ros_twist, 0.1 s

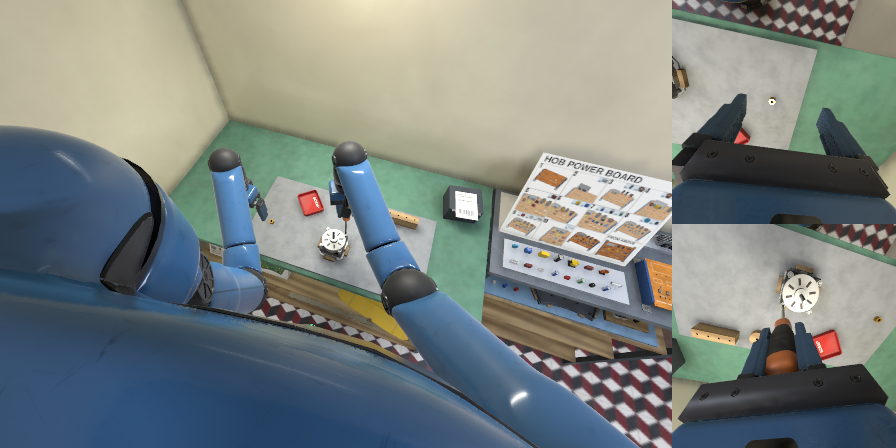R 496 186 223, 0 0 -100, -52 86 0, 30. L 400 480 165, 0 0 -100, -10 99 0, 94. Base. Head 25 60. Camera 89 28 912, 45 21 -87, 43 -90 0

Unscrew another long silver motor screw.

right_twist: {linear: {x: -0.003, y: -0.006, z: 0.000}, angular: {x: 0.00, y: 0.01, z: 2.17}}
right_gripper: {position: 0.024}
left_twist: {linear: {x: 0.000, y: 0.000, z: 0.000}, angular: {x: 0.00, y: 0.00, z: 0.00}}
left_gripper: {position: 0.094}
cmd_vel: {linear: {x: 0.000, y: 0.000}, angular: {z: 0.00}}
head: {pan: 0.00, tilt: 0.00}
